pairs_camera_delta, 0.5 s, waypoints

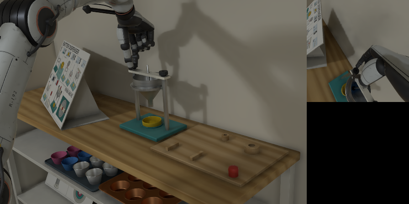R -71 -141 1346, 8 94 33, 29 -34 89, 16, tips 21 40 177, 22 91 178, 10 63 100, -14 58 89, -31 58 80. Camera 539, -8 -94 -33

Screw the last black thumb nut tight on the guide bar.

position x=+0 y=+0 z=+0 rotation rx=-0.1 ry=+0.0 rz=+0.0 grip=-16 thumb thumb_x=-15 thumb_y=+14 thumb_z=+0 index index_x=+16 index_y=-14 index_z=-1 middle middle_x=+0 middle_y=+0 middle_z=+0 ring ring_x=+0 ring_y=+0 ring_z=+0 little little_x=+0 little_y=+0 little_z=+0
